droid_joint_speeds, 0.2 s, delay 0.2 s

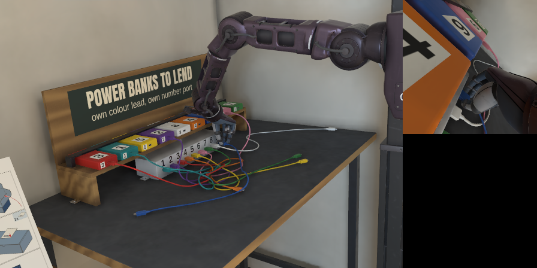R joints -3 104 -95 72 -47 45 -50, -68 -641 873, -4 0 -100, -100 5 4, 11, tips 11 26 104, 20 49 105, 4 49 105, -9 36 47, -18 35 43. Torso joints 691. Base. Camera 1081 158 1322, -76 -59 -29, -59 80 -9

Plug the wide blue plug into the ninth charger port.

[0.00, 0.00, 0.00, -0.01, 0.00, 0.00, 0.00, 1.00, 0.000, 0.000, 0.000, 0.000, 0.000, 0.000, 0.000, 0.000, 0.000, 0.000, 0.000, 0.000, 0.000, 0.000, 0.000, 0.000, 0.000, 0.000, 0.00]
